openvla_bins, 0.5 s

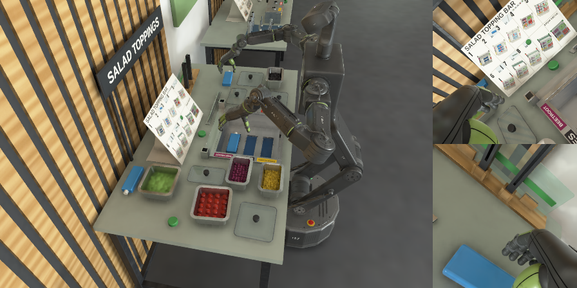R 74 -476 2118, 13 73 67, -98 0 20, 69, tips 15 5 125, 21 89 126, 4 89 126, -13 89 122, -28 90 109. L 83 -72 1414, 4 73 68, 94 21 -28, 96, tips 15 12 123, 21 -106 124, 4 -106 125, -13 -107 122, -28 -104 102. Base. Camera 2019, -5 -73 -68

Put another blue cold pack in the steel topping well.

131 154 152 128 128 128 191 128 128 128 128 128 128 128 128 128 128 128 128 128 130 127 128 128 128 128 128 128 255 128 128 128 128 128 128 128 128 128 128 128 128 128 128 128 128 128 128
